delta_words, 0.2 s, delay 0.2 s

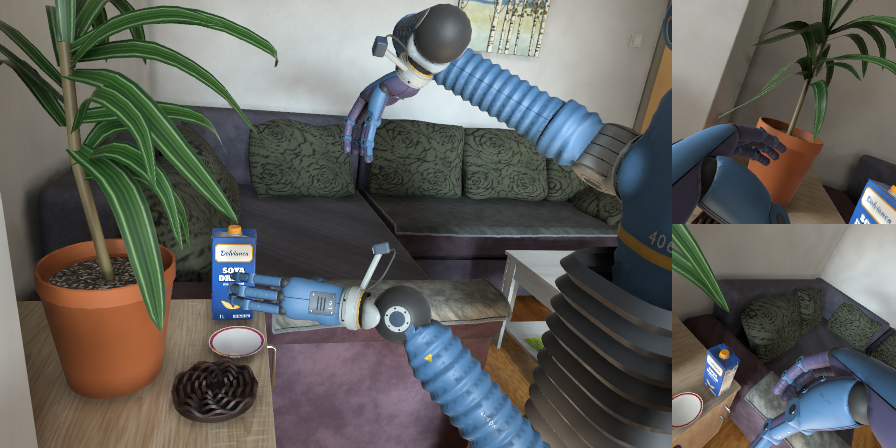R 57 153 860, -24 96 -12, -41 1 91, 56, tips 15 6 144, 23 77 142, 6 77 142, -11 77 137. L -75 373 743, -58 30 76, 82 26 52, 116, tips 15 27 139, 23 -111 142, 6 -111 142, -11 -112 137. Camera 558, 3 33 95, 100 -9 0

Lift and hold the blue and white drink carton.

R right 13 down 30 near 44 tipaway 5 cw 2 tipright 11t500500500i500500501m500500500r500500500 L left 41 down 6 away 80 tipaway 4 ccw 3 tipright 3t500500500
